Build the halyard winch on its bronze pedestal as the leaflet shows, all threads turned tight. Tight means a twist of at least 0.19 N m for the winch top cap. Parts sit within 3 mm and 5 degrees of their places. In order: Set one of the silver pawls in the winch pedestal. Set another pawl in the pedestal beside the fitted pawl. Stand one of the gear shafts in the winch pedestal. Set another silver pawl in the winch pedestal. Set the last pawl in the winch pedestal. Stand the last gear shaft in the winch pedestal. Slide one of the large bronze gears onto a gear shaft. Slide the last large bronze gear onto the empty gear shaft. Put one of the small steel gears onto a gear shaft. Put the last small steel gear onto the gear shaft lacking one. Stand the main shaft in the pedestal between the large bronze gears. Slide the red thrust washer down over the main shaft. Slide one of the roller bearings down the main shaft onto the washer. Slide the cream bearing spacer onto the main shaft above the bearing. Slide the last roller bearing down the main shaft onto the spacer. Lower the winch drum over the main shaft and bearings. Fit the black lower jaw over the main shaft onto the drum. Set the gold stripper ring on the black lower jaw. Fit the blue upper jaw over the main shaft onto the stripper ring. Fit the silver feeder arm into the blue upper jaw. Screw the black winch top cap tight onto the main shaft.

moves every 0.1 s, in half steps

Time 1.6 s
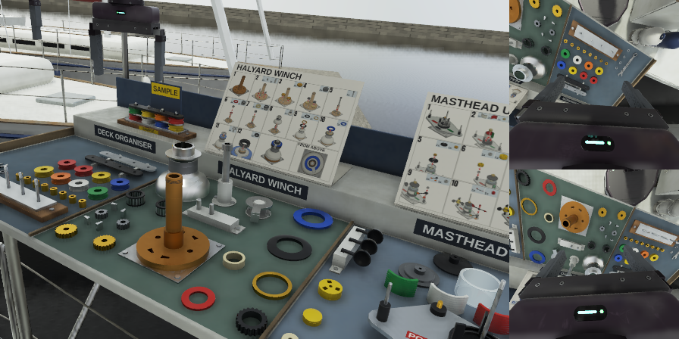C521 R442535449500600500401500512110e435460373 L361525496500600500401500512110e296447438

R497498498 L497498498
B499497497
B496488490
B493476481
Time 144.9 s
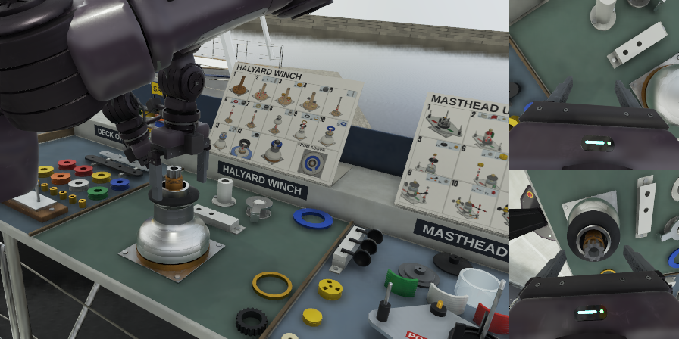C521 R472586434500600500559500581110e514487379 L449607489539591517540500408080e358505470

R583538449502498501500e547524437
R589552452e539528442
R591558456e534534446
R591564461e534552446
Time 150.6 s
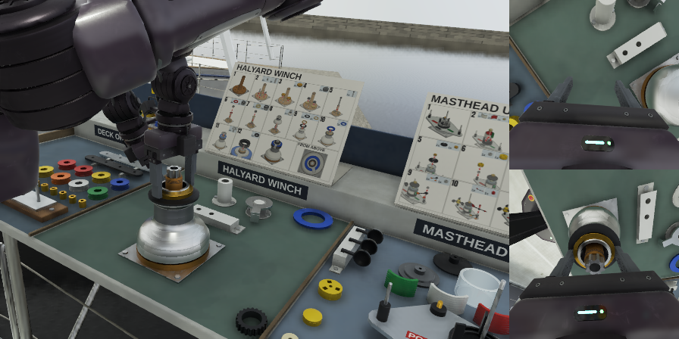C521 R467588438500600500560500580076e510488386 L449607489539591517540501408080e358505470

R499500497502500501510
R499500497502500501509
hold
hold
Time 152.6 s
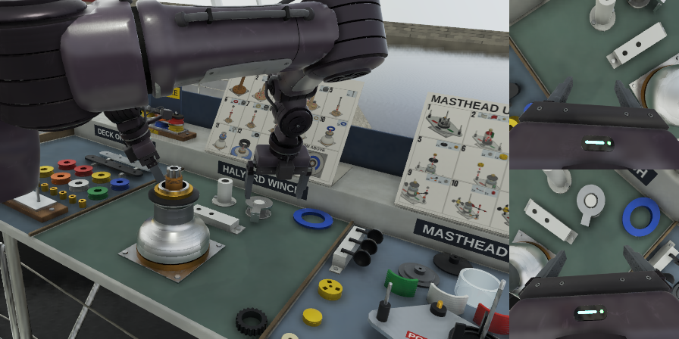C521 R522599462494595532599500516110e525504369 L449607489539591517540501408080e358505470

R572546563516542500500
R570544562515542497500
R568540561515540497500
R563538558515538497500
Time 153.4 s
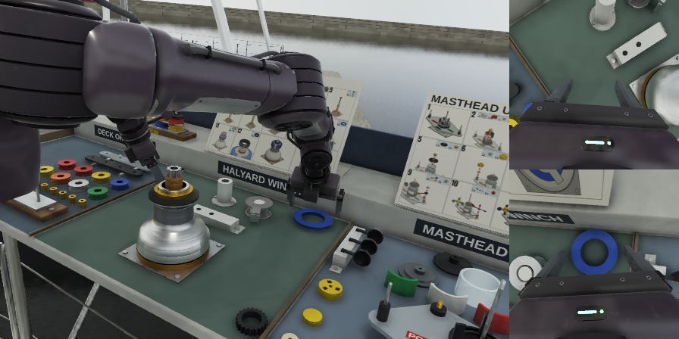C521 R550616485518587546593500464110e514525387 L449607489539591517540501408080e358505470

R496498502
hold
hold
hold
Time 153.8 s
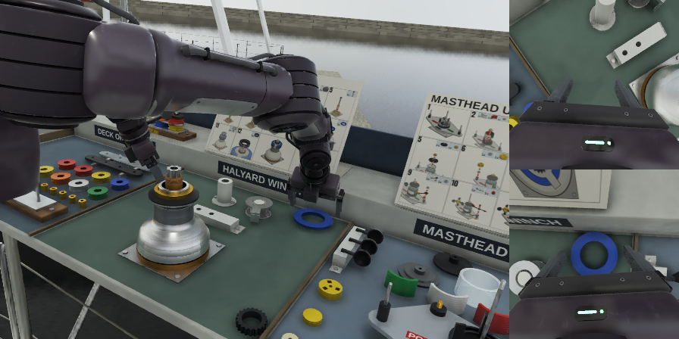C521 R550616486519587546593500463110e513525388 L449607489539591517540501408080e358505470

hold
R496498500
hold
hold
hold
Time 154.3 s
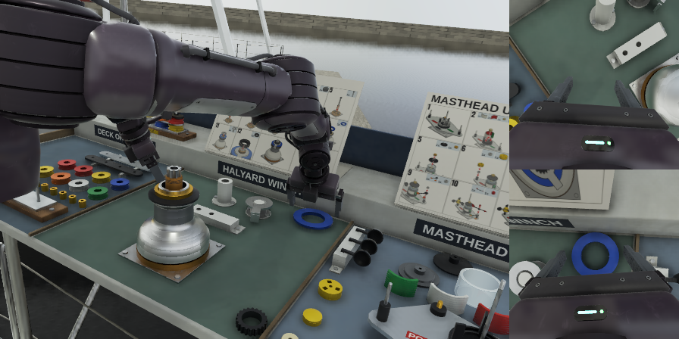C521 R550616487519587546593500463110e513525388 L449607489539591517540501408080e358505470

R497504494
R497512494
R497518494502500501500
R496520495
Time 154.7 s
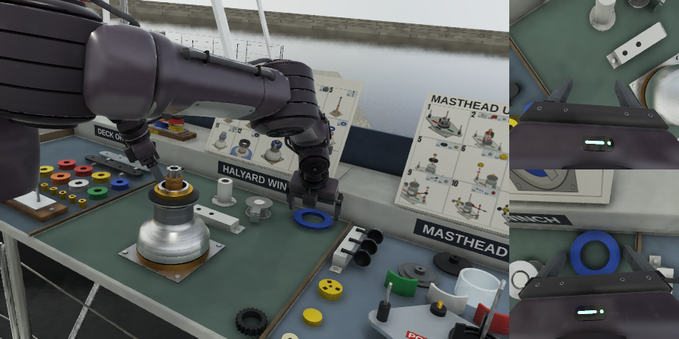C521 R549620486518586547593500463110e512527388 L449607489539591517540501408080e358505470

R496520495
R498514496500500500479
R498508496
hold
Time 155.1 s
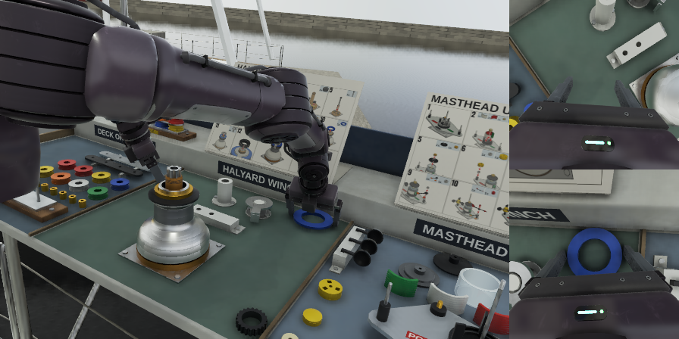C521 R549623486518587547593500463110e510529389 L449607489539591517540501408080e358505470

hold
hold
hold
R499494495
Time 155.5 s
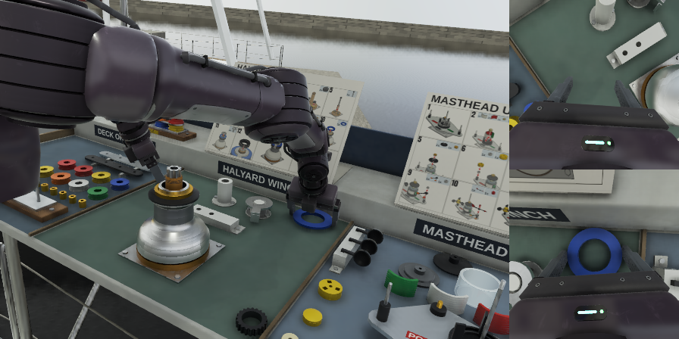C521 R549623486518587547593500463103e510530390 L449607489539591517540501408080e358505470

R499476495
R494454494
R472440484500492500500
R451436469500482500500e542442457
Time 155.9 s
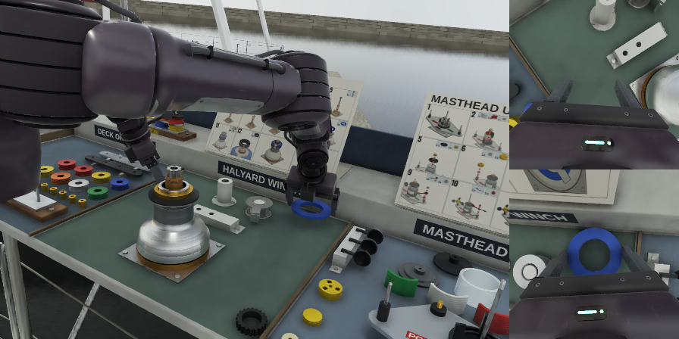C521 R546614484516586548594500467103e516523385 L449607489539591517540501408080e358505470

R434432459500474500500e542442448
R424430453500470500500e535448444 Le504504500
R416430450499468502500
R411430450499466502500
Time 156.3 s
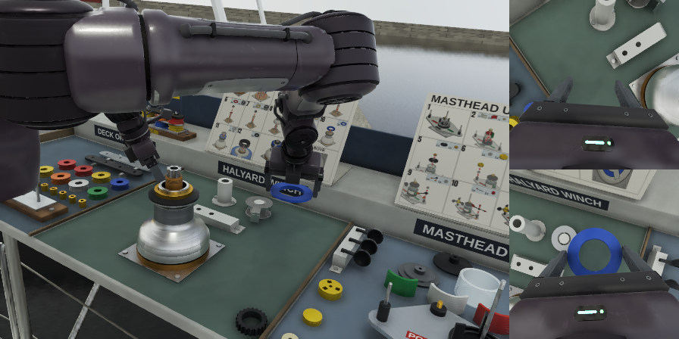C521 R529599474505586550599500489103e525510371 L449607489539591517540501408080e357505470

R408430448500466500500
R406430447500464500500
R406432447499464502500
R404434446499464502500
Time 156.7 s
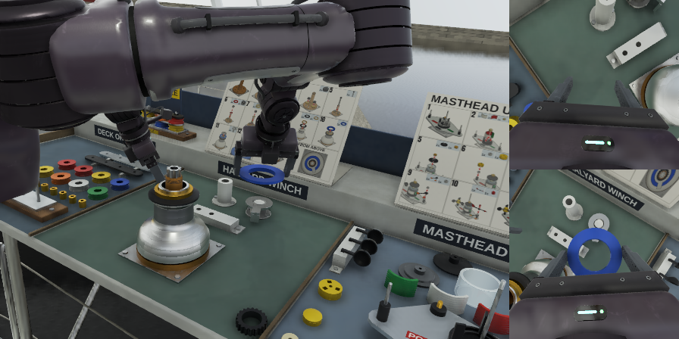C521 R509584462492586550599500516103e528503358 L449607489539591517540501408080e357505470

R404438446498464499500
R403442445498464499500e499474478
R403450445499464502500e498476480
R402460446499466502500e498482487
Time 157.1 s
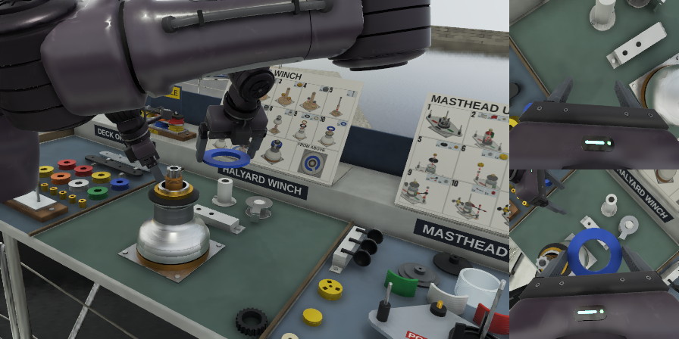C521 R488572451479586546591500541103e529498350 L449607489539591517540501408080e358505470

R402476446499468502500e498490496
R405490449500470500500e498494503
R414504454500474500500
R427512462499480502500
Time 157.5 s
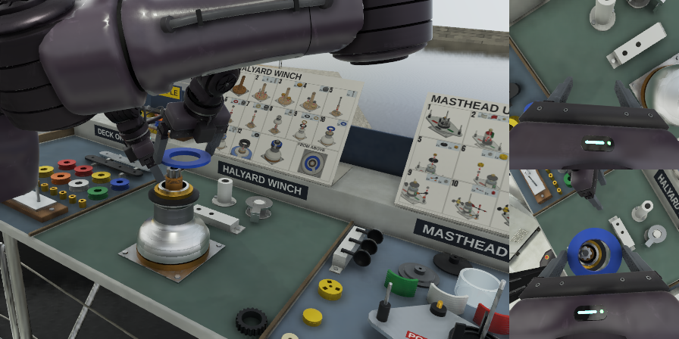C521 R469571440471587540581500559103e529496350 L449607489539591517540501408080e358505470

R458520477499488502500
R485528494
R498538499
R499542497
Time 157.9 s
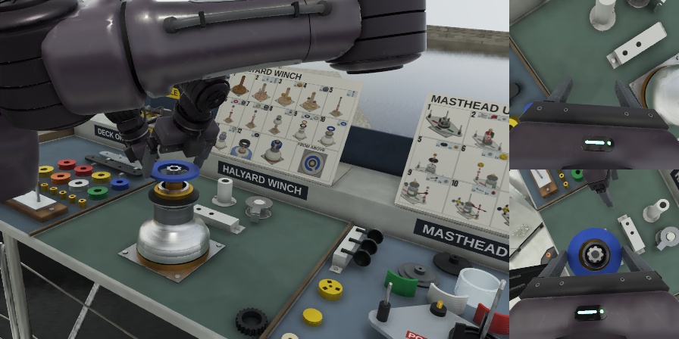C521 R466578439469587539578501562103e529499352 L449607489539591517540501408080e358505470

R498526496
R499506497
hold
hold
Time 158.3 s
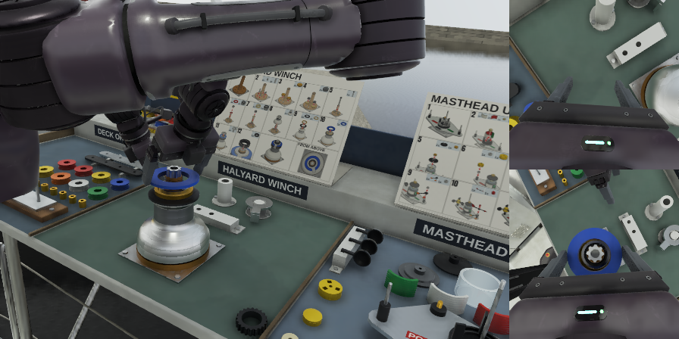C521 R466581439469587539579501562103e529500352 L449607489539591517540501408080e358505470

hold
R498498499
hold
R500498500
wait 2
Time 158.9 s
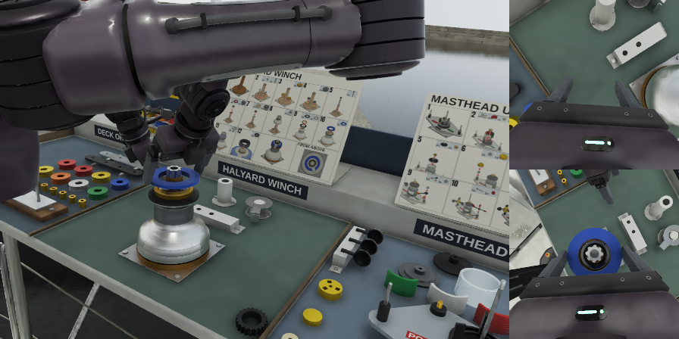C521 R466581439469587539579501562103e529500353 L449607489539591517540501408080e358505470

hold
R498506499
R498516499501500498500
R498518499
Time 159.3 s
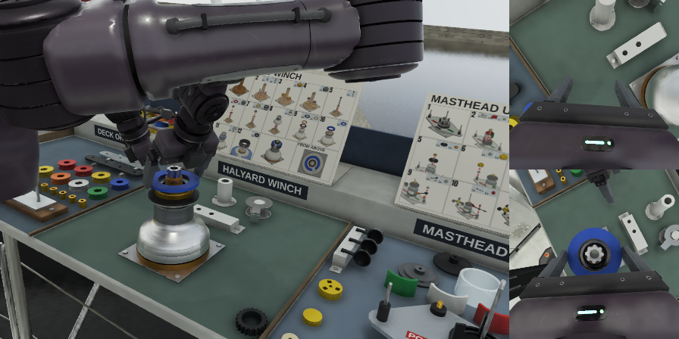C521 R466583439469587539578500562103e529501353 L449607489539591517540501408080e358505470

R498516499
hold
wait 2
R498498499500500500510
hold
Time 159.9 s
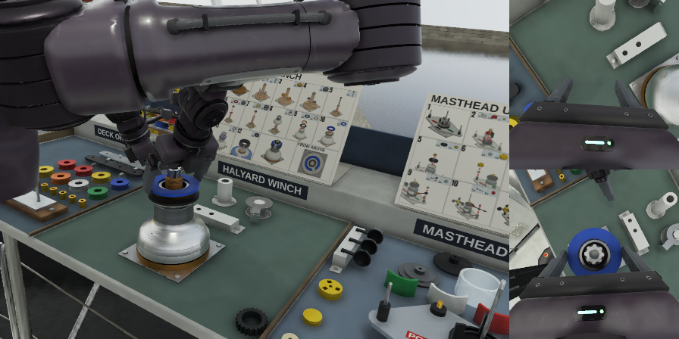C521 R466585439469587539579500562103e529502354 L449607489539591517540501408080e358505470

hold
hold
hold
hold
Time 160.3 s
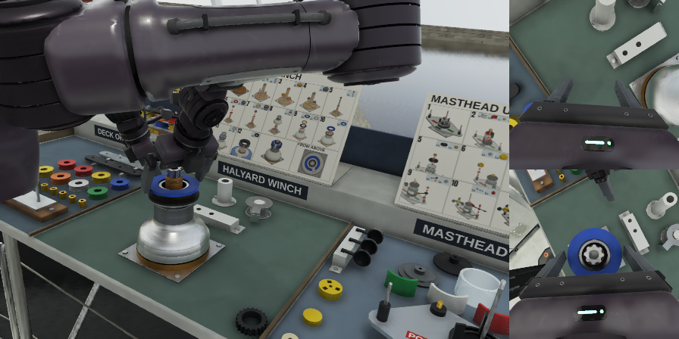C521 R466585439469587539578500562110e529502354 L449607489539591517540501408080e358505470

R499488497
R499468497e498482496
R498456515500504500474e494476510
R498458543498508496500e486474543
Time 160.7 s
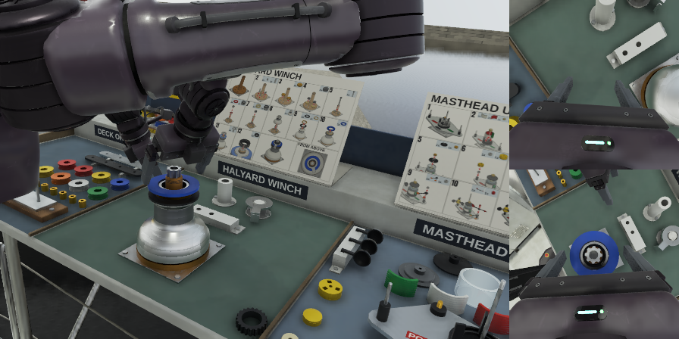C521 R466579440470587540579500561110e529499354 L449607489539591517540501408080e358505470

R506472569496512495500e477474566
R522490585497512498500
R540512586498508499500
R559530581498506499500
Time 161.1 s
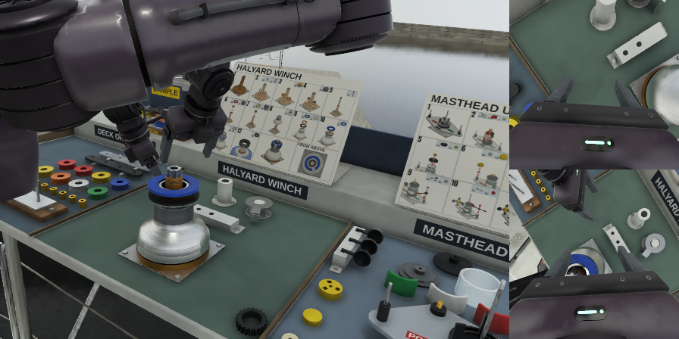C521 R471577458474588539584500555084e524496367 L449607489539591517540500408080e358505470

R574546576
R580560568501500498500
R585568564503496499500
R587572561
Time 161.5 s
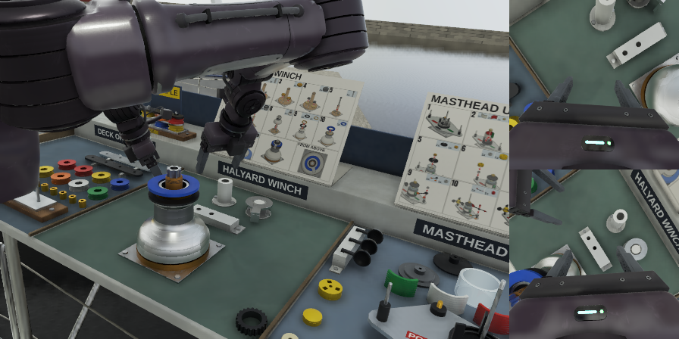C521 R488590474474589539584500555084e521503377 L449607489539591517540501408080e357505470

R586572558503496499500
R582572553501494498500
R575566546
R563556539502496501500
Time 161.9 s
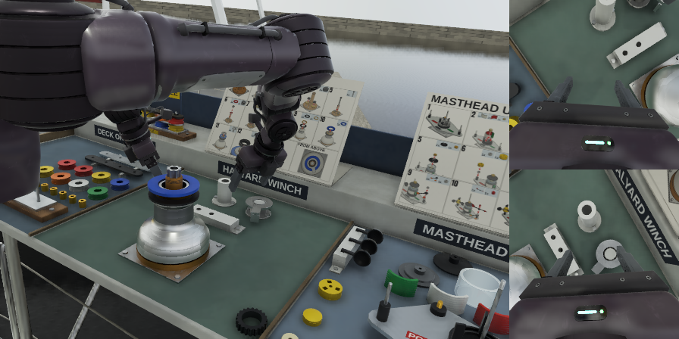C521 R506605487473589538582500557084e513513389 L449607489539591517540501408080e357505470

R543538525
R518514508
R504500498
R500496496501500498500
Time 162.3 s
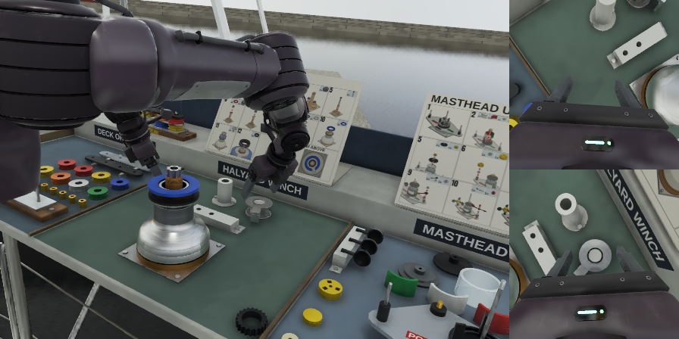C521 R512611491472588538581501559084e508519394 L449607489539591517540501408080e357505470

R499498495
R499504495
R500514496501502498500
R500522496
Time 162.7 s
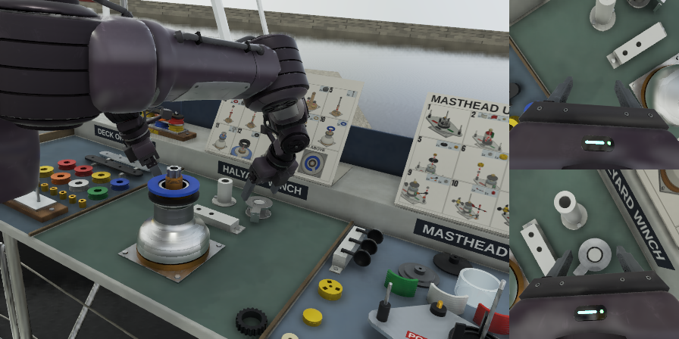C521 R512612491473588538581499558084e508520394 L449607489539591517540501408080e357505470

R499524495
R499520495500500500474
hold
R498500496
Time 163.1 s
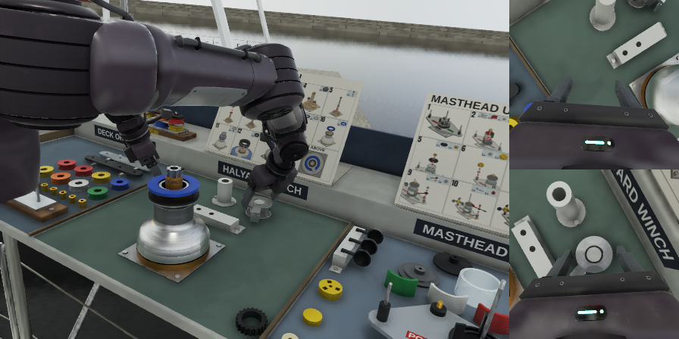C521 R513616490473588539581499558084e507523395 L449607489539591517540501408080e357505470

hold
hold
hold
R498486496
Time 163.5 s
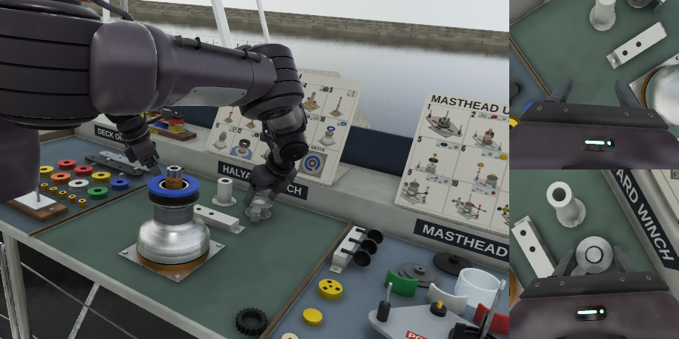C521 R512616491473588539581499558071e507523395 L449607489539591517540501408080e357505470

R498466496
R490444485
R475430464500496500500
R459420448500494500500
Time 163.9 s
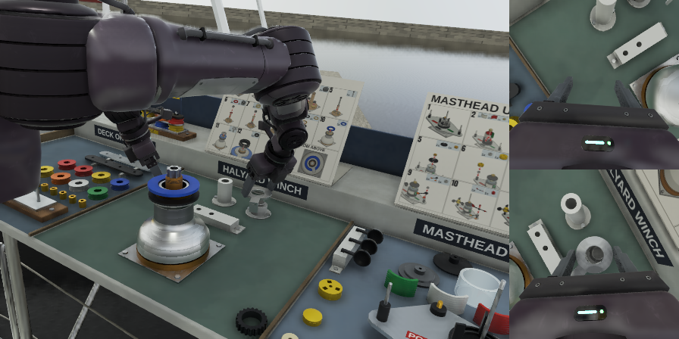C521 R510606488473588538581499559071e513514389 L449607489539591517540500408080e357505470

R450418436498492499500e539432446
R442416429498490499500
R437418426497490501500
R435420425499490502500
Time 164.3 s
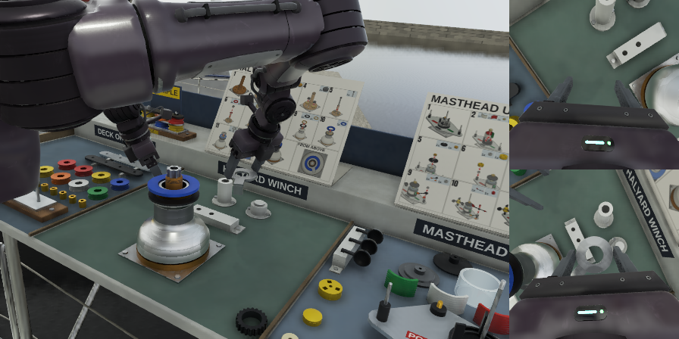C521 R498589473471589536577499564071e521500375 L449607489539591517540501408080e357505470

R432422423499490502500
R431430420497492501500
R427438420500492500500
R426454421500494500500
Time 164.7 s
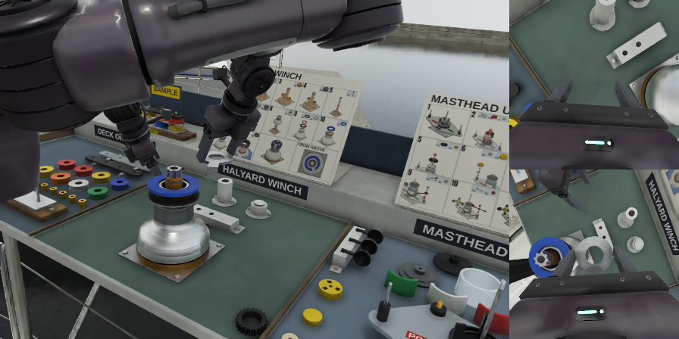C521 R483574456469589534573498569071e526494361 L449607489539591517540501408080e357505470

R424472425499494502500
R429492432e504496477
R437508442501496503500e502498485
R455512457e502506492
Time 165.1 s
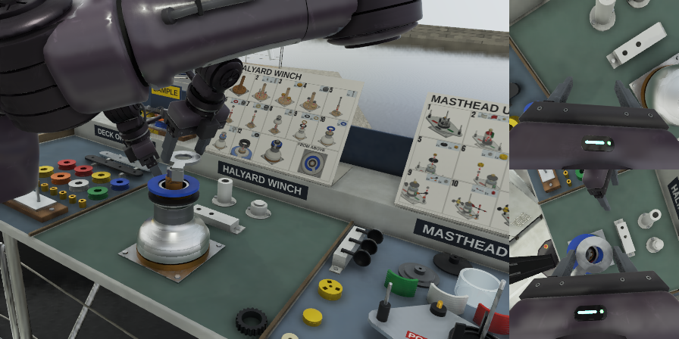C521 R468571441467588534570499571071e527493354 L449607489539591517540501408080e358505470

R480504479
R494498494
hold
hold
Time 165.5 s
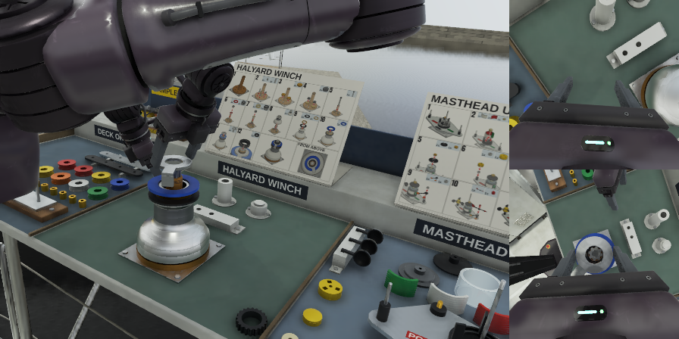C521 R466572439467588534570499571071e527493353 L449607489539591517540501408080e358505470

R498508499498498499500
R499518502
R499526502499498502500
R500530500
